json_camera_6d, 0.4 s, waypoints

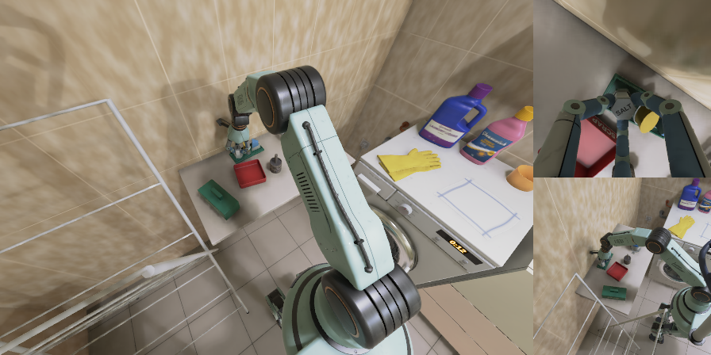R -135 -133 860, -18 47 86, 81 -43 41, 27, tips 0 -20 147, 19 11 147, -19 12 146. Base. Camera 667, 0 -60 -80
{"arm": {"position": [-0.135, -0.133, 0.860], "rotation": [-0.563, -0.768, 0.304, 0.806, -0.431, 0.406], "gripper": 0.027, "thumb": [0.000, -0.020, 0.147], "index": [0.019, 0.011, 0.147], "middle": [-0.019, 0.012, 0.146]}, "base": [0.000, 0.000, 0.000]}

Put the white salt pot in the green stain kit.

{"arm": {"position": [-0.136, -0.128, 0.866], "rotation": [-0.563, -0.769, 0.303, 0.806, -0.431, 0.406], "gripper": 0.012, "thumb": [0.000, -0.015, 0.145], "index": [0.013, 0.007, 0.144], "middle": [-0.014, 0.009, 0.144]}, "base": [0.000, 0.000, 0.000]}
